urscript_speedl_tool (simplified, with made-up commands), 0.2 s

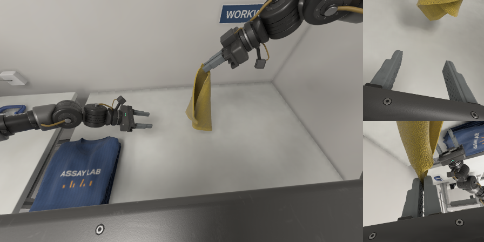R 84 258 400, -70 71 12, -13 5 -99, 4. L -157 508 360, 81 52 27, 31 0 -95, 61. Base. Head -5 55. Camera 1453, 0 82 57, 100 0 0

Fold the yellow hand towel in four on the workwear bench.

right: speedl(in_tool([-0.028, -0.024, 0.034, 0.21, 0.02, 0.22]), a=5)
right: rq_move(255)
left: speedl(in_tool([0.009, -0.004, -0.014, 0.24, -0.04, -0.14]), a=5)
left: rq_move(114)
set_base([0.000, 0.000, 0.00])
set_head([0.00, 0.00])
